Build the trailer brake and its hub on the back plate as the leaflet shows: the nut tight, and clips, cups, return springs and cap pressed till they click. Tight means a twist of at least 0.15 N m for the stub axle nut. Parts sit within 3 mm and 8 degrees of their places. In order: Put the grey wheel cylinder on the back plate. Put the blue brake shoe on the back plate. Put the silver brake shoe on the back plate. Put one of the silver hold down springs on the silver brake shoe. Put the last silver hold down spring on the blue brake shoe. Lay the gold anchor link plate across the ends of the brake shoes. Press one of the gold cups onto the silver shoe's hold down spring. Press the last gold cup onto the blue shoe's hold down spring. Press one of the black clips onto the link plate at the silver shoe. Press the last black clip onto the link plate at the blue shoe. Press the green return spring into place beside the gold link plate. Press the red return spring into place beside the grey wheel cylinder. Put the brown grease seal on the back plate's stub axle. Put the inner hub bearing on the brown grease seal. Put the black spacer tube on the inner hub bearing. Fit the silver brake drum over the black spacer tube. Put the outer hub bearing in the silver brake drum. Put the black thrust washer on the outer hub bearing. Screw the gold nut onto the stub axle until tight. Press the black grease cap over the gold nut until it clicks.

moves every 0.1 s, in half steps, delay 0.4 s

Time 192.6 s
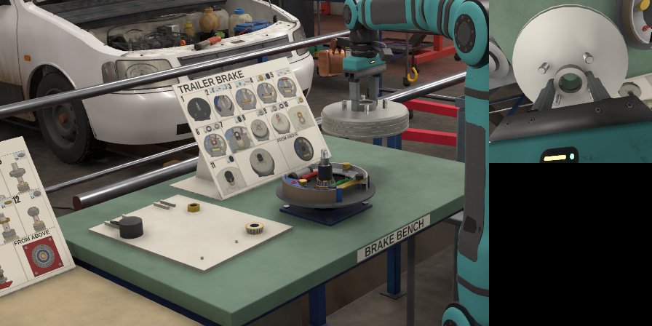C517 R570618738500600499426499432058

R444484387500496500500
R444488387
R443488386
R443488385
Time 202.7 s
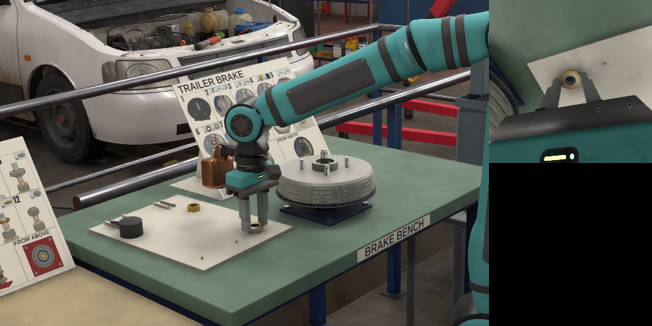C517 R500659648500600500429500430039

R504436501500496500500
R506408503500490500500
R511382508500482500500
R521366516500472500500
R537362528500466500500
R554368541500460500500
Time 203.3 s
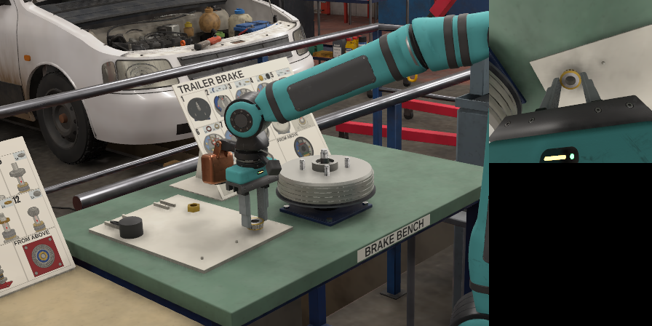C517 R500653648500600500429500429038

R574388556500456500500
R591412571500454500500
R606442581500454500500
R615468589502454499500
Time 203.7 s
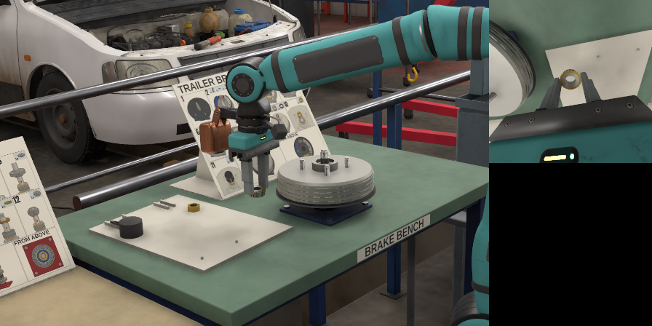C517 R502636650500600500438500421038

R618484592501458497500
R615494591501462497500
R605500583501468497500
R592504569502476500500
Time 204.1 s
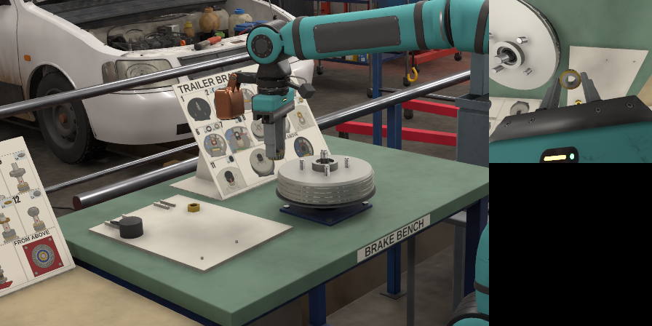C517 R515621660499600500459499409038

R565514548502484500500
R540522530
R520520513
hold
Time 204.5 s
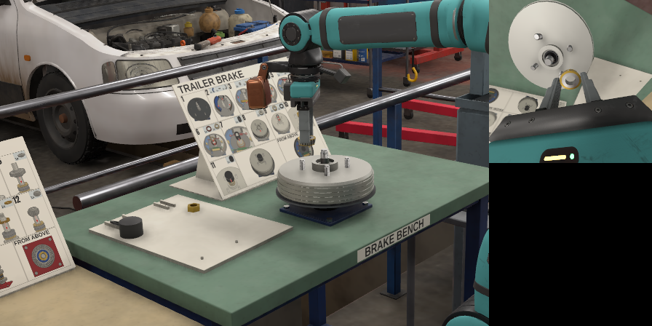C517 R534619675499600499481499402038

hold
hold
hold
R502500500
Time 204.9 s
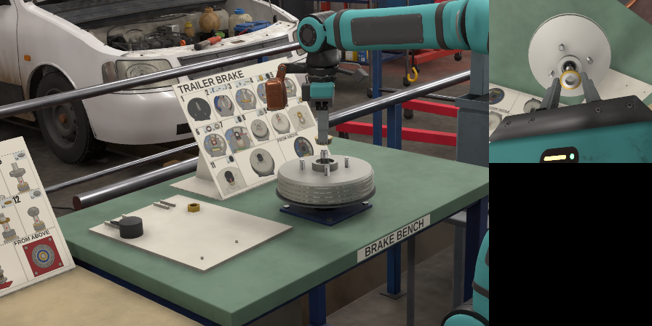C517 R540622680499600500486500401038

R502506500
R502510500
R500512498
R500514498
R502514498
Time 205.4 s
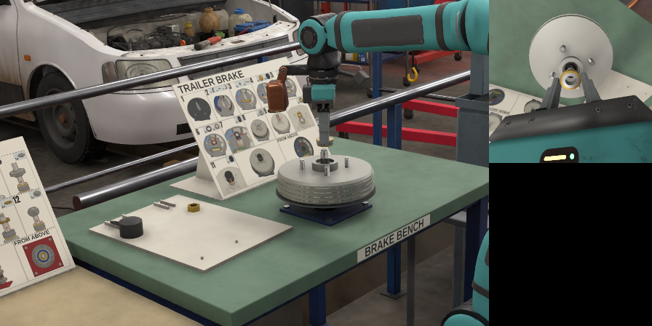C517 R540623681500600500486500401038

R502514500
R502514500
R502514500
R502514498
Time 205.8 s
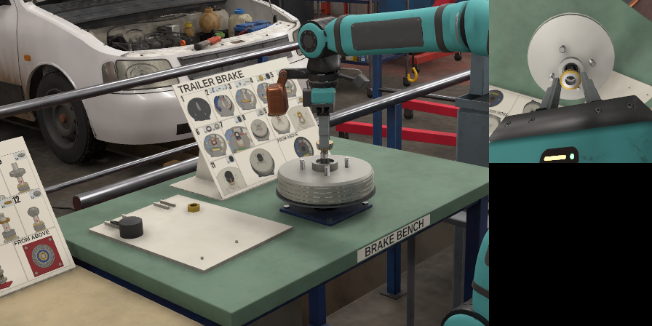C517 R540625681500600500486500401038

R502512498
R502512498
R502514498
R500514500
